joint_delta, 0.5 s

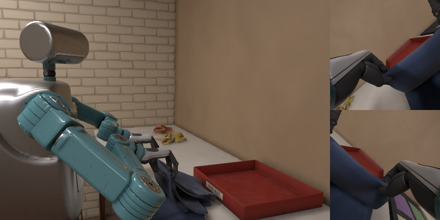R joints 55 36 -81 139 -14 -101 80, 441 -108 164, 50 -1 -87, 87 -1 50, 4, tips 15 31 124, 21 49 125, 7 51 126. L joints 66 35 -91 138 -8 -102 89, 442 97 165, 50 -1 -87, -87 1 -50, 3, tips 15 -33 125, 22 -51 126, 5 -51 125. Torso joints 324. Base. Camera 117 -970 520, 33 93 -14, 94 -33 1

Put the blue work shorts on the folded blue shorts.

R444503450509422492523496t504533486i498478489m499489494 L446495448509422477516497t504468487i497522489m500510495 B500500500
